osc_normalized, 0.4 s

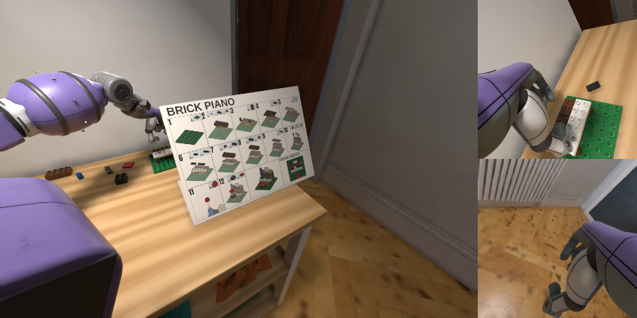R 349 -469 102, 0 0 -100, 17 -99 0, 25, tips 16 19 106, 16 75 107, 6 43 75, -10 41 66. L 508 600 95, 1 -1 -100, -93 -36 -1, 23, tips 17 -20 106, 17 -74 107, 6 -43 74, -10 -40 66. Base. Head 35 35. Camera 200 50 401, 67 47 -57, 57 -82 0

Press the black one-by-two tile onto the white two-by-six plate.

[0.000, 0.000, 0.000, 0.000, 0.000, 0.000, 0.47, 0.000, 0.000, 0.000, 0.000, 0.000, 0.000, 0.000, 0.000, 0.000, 0.000, 0.000, 0.000, 0.000, 0.000, 0.000, 0.000, 0.000, 0.000, 0.52, 0.000, 0.000, 0.000, 0.000, 0.000, 0.000, 0.000, 0.000, 0.000, 0.000, 0.000, 0.000, 0.003, -0.013, 0.009, 0.000, 0.000]
